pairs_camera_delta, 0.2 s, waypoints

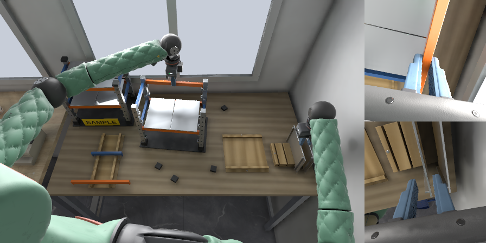R 538 90 1049, 12 59 80, 99 -6 -10, 24. L -40 -187 1143, 3 60 80, 11 -80 59, 11. Base. Camera 1107, -3 -59 -81

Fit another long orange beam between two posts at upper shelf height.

R: position x=+0 y=+0 z=+0 rotation rx=+0.0 ry=+0.0 rz=+0.0 | L: position x=+0 y=+4 z=+5 grip=-11 | base forward=+0 left=+0 turn_left=+0.0
